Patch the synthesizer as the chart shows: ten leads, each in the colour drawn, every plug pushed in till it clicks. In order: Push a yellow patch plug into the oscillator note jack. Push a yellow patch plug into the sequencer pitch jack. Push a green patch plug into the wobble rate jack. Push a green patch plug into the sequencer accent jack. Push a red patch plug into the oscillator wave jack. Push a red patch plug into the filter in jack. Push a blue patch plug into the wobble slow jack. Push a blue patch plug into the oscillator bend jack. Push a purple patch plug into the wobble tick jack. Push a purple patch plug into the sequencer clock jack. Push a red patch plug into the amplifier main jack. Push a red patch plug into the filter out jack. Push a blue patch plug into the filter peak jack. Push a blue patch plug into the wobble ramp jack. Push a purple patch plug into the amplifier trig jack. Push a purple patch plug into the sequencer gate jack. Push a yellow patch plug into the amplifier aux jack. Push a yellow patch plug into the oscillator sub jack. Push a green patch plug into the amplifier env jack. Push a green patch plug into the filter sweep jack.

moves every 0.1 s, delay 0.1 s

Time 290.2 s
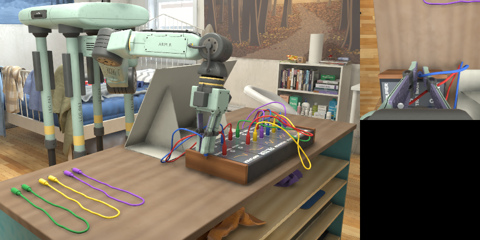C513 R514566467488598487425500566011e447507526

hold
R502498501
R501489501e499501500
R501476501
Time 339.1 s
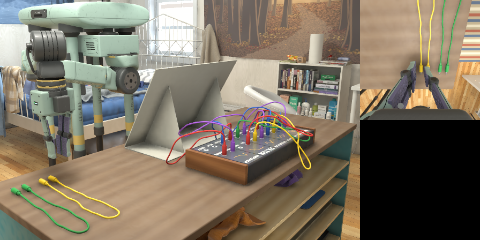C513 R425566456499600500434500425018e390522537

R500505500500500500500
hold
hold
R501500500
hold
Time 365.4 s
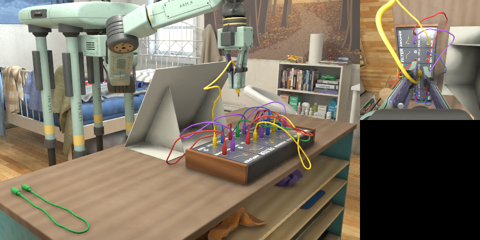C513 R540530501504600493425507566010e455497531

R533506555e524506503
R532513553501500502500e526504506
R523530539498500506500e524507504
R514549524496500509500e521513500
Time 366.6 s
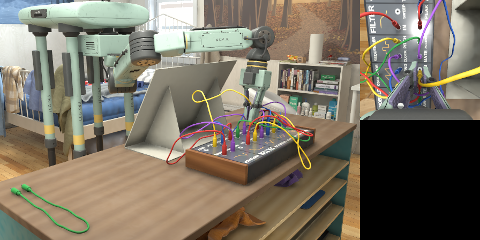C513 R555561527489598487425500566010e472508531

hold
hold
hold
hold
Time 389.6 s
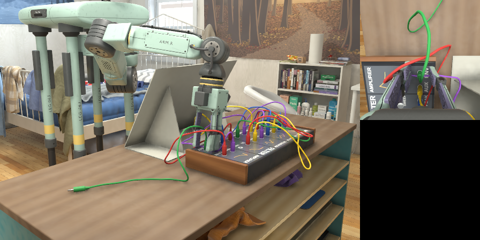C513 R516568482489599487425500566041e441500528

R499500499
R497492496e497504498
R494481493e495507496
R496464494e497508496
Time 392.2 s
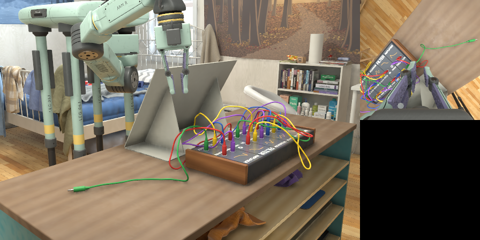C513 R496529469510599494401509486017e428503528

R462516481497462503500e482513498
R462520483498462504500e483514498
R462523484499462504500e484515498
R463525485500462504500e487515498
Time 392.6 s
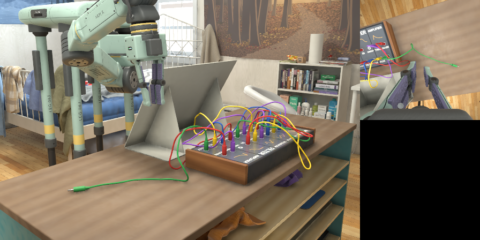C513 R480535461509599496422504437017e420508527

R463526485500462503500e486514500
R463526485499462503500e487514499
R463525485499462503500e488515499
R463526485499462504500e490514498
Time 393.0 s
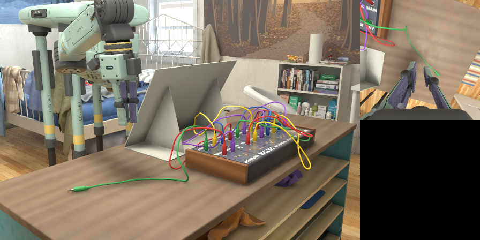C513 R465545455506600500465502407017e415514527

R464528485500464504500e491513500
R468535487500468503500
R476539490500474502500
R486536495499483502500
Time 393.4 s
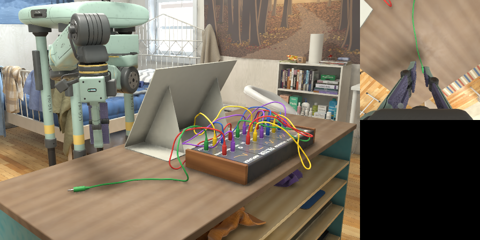C513 R450557449501600501514501401017e411521526

R495527498499492501500
R499514500
R500505500
hold
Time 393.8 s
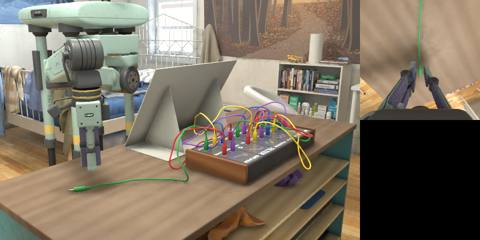C513 R447569448500600501530501405017e407527526

hold
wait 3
R496506499
R492513497
R489520496e493507503
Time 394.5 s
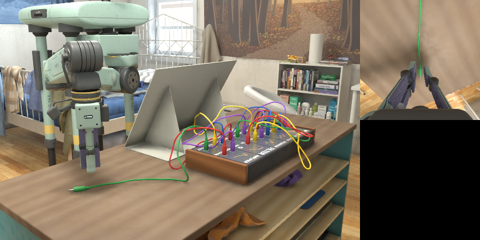C513 R446570448500600501529501404018e407528526

R490521497499499500500
R493521498
R497520499
R499514500
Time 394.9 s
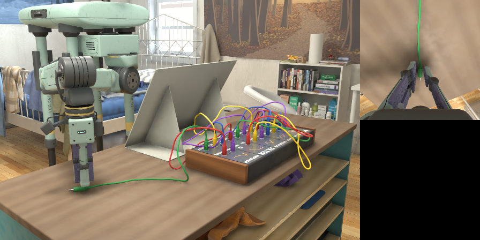C513 R442579446500600500530500405017e404531527

R500508500500500500492
hold
hold
hold
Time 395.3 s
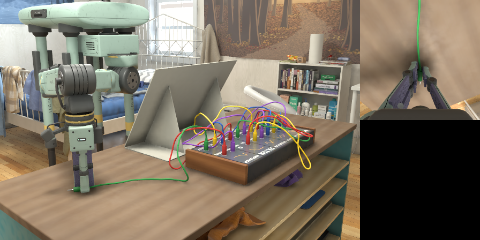C513 R442582446500600500530500405011e403534527

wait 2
R500498500
R500489500500501500500
R500477500500503500500
R500464500500514499500
R500455500500526498500e506476502
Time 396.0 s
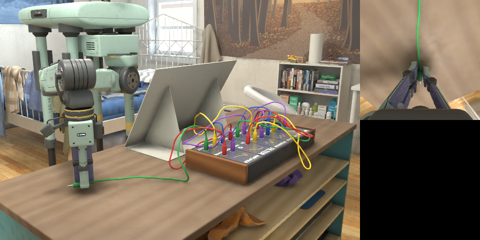C513 R442578446500600500529500404011e404532527

R502454501500534497500e507475501
R506456501500538498500e509477502
R515465503499540498500e508482501
R523474505498540498500e507485500
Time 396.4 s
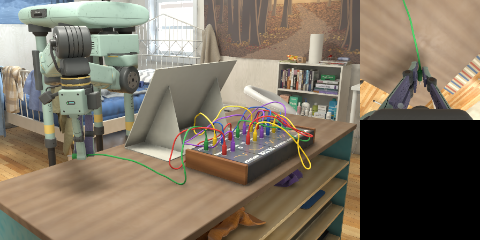C513 R443560447503600499485499401011e407522527

R532484507498540498500e506490501
R538491508498540499500e509492500
R544495509497540499500
R546496510497540499500
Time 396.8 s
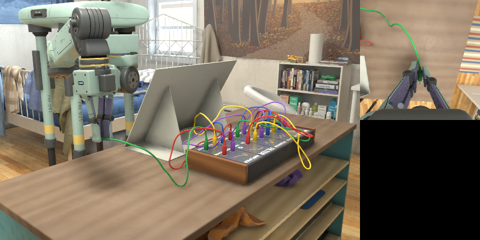C513 R455552449503600494435498424011e410517527

R545496510497540499500
R545496510497540499500e523491496
R545496510497540499500e527491496
R545496510497540498500e530491496
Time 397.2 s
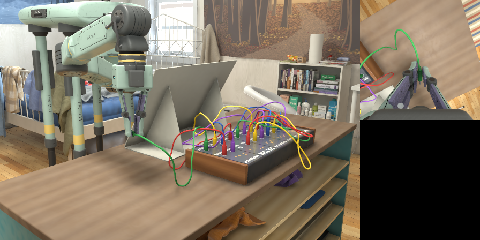C513 R474550453499599489404496471011e418515526

R545497510497540498500e534492496
R544497510497540499500
R544496510497539499500
R539496509497535499500
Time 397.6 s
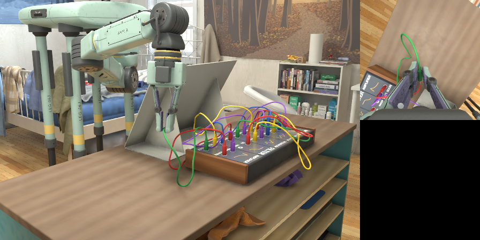C513 R492549457494599487404497527011e432512524

R531497507497528499500
R522498505498520499500
R511499502499510500500
R504500501499504500500
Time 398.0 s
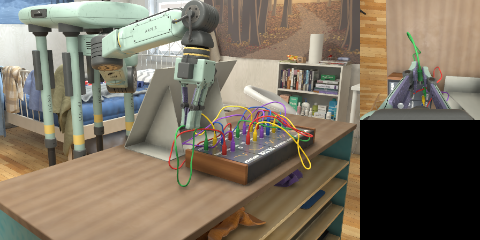C513 R505547460489599487422500563011e445511524

hold
R500500500
hold
R502502500e502496501
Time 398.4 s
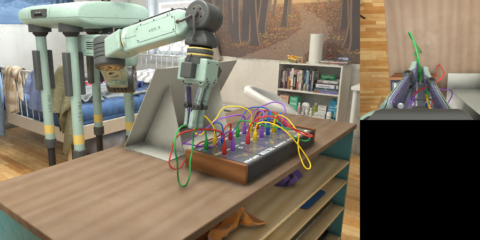C513 R506547460488598486425500566011e446511524

R505507500500499500500e503495502
R510515501500498500500e505494502
R513522502500497501500e507493503
R514528502e509491504
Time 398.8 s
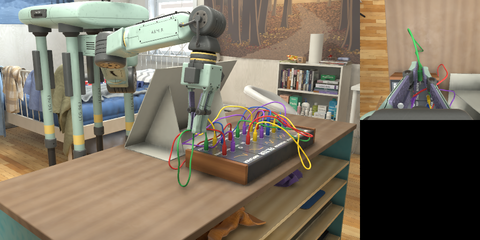C513 R509552461488598486424500564011e447509525

R511531501501499500500e509490505
R507532500e508490505
R503529498500501499500e507490505
R500525497500502499500e505491505
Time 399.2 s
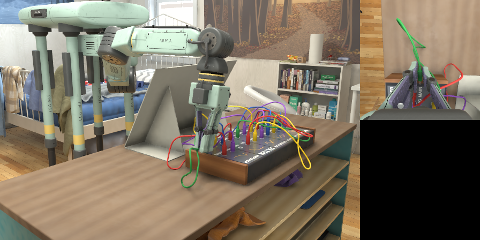C513 R513564461488598487423499563011e451506526

R498519496499503499500e504492504
R497512497e502494503
R497506498e500497502
Re500499500
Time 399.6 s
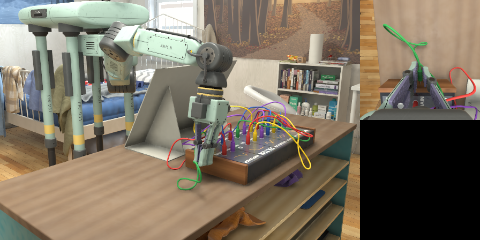C513 R513571459488598487425500566011e453503528

R500501500
hold
hold
hold
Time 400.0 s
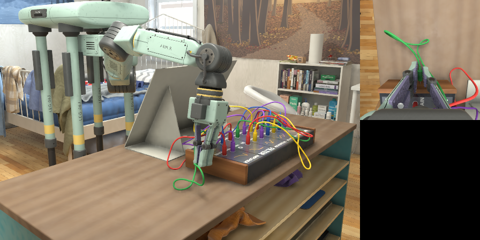C513 R512572459488598487425500566011e453503528

R502500502
R504499505501501499500
R504497505e498503498
R503494503e497504498
R504493504e498503498
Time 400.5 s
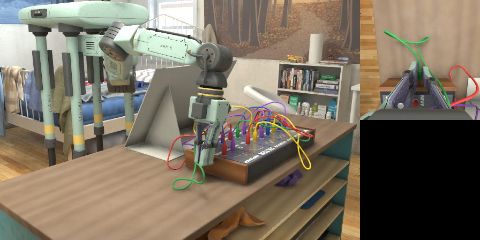C513 R513571460489599487425500567011e453503528

R504491505e499501499
R505491506e499501499
R506492506e500502499
R506493506e500502499
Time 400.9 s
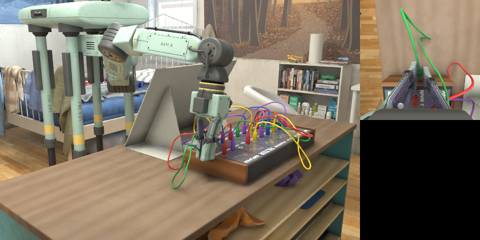C513 R514568462489599487425500567011e452504527

R506495507e500502499
R506496507e500502499
R506498507500500500494e500503499
R504498505500500500494e500504498
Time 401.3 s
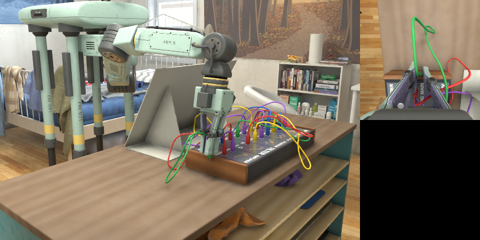C513 R517565464489599487425500566011e452504527

R502499502500500500494e499505497
hold
hold
hold
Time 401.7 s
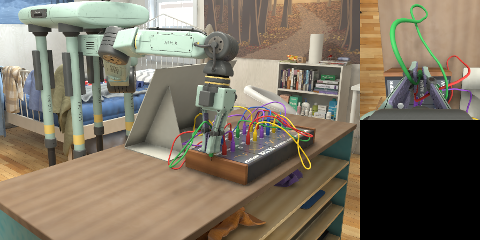C513 R518565465489599487425500566011e451506526

R500498500
R500490500e500501500
R500479499e501503499
R499464499e505499501
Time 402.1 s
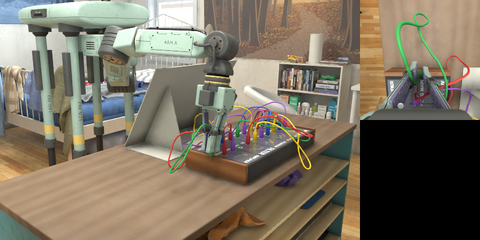C513 R518564465489599487425500566010e451506526

R500453500e510490506
R508448509e518483510
R519451519e524482512
R532470530e524487512
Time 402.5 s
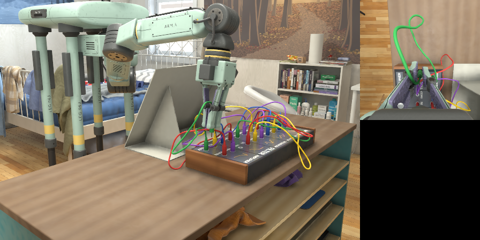C513 R519546466489599488425500567010e455503528

R541490538e523493510
R542513539e518501505
R537528535e513506500
R525541524e504512494
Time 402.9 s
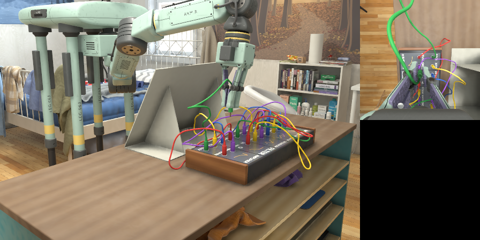C513 R533540480489598487425500566010e464499532

R513546512e497515491
R503539503e494514491
R500528501e496511493
R500514501e497505497
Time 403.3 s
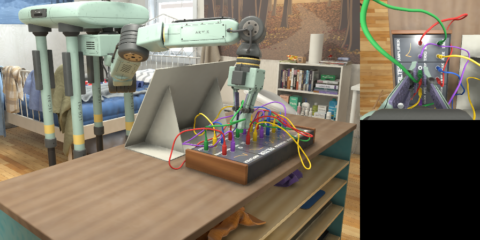C513 R540557487488598487425500566010e464505530

hold
hold
hold
hold
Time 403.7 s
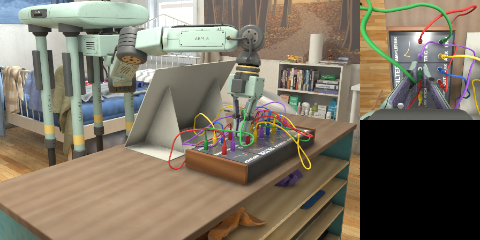C513 R540561487489599487425500566010e464506529

hold
hold
hold
hold
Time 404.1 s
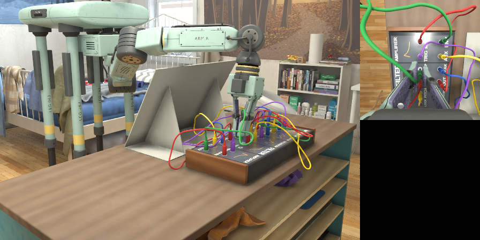C513 R540561487489599487425500566010e464506529

hold
R500502500
R499505499
R499507499
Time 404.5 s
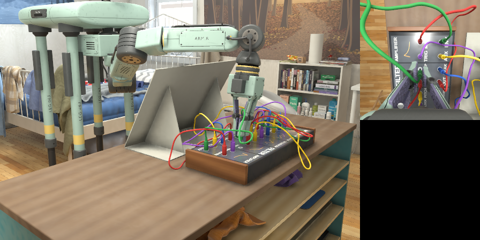C513 R540561487489599487425500566010e464506529

R500507500
R500507500
R500507500
R500508500
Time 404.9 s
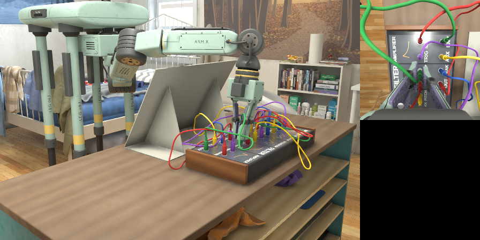C513 R540564487489599487425500566010e463507528

R500509500
R500509500
R500508500
R500510500
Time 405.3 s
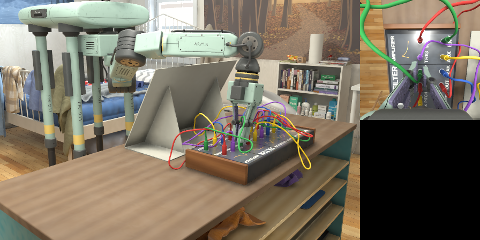C513 R540565487489599487425501566010e463508528

R500511500
R500511500
R500510500
R500510500
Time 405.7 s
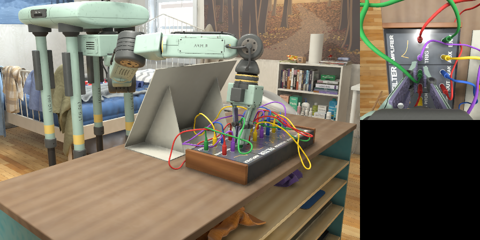C513 R540567487489599487425501566010e463509527

R500511499
R500512499
R500513499
hold
